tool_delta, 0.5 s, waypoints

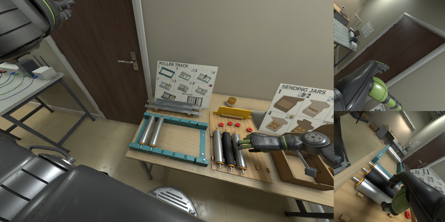R 396 548 229, -17 96 21, -95 -22 21, 47, tips 16 16 124, 24 78 125, 6 78 125, -10 40 66, -21 39 60. L -198 4 377, 47 -3 88, 88 2 -47, 96, tips 15 12 123, 21 -106 124, 4 -106 125, -13 -107 122, -28 -104 102. Base. Head 20 48. Camera 625, 0 75 66, 100 0 0

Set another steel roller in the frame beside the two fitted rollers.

R500486501500501500501t500500500i500500500m500500500r500500500l500500499 L500500500500500500500t500500500i500500500m500500500r500500500l500500500 B500500500
